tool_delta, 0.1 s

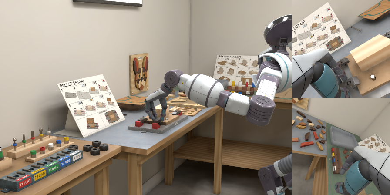R 874 331 2935, 0 100 0, -57 1 82, 14, tips 22 34 153, 23 82 155, 8 55 93. L 45 486 2050, 1 100 3, 90 1 -43, 19, tips 24 -22 154, 33 -61 155, 10 -62 155. Base. Camera 555, 0 18 98, 100 1 0

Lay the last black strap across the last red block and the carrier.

R500500500500500500501t500500500i500500500m500500499 L500500505500500500485t499487498i499505498m498508496 B500500500
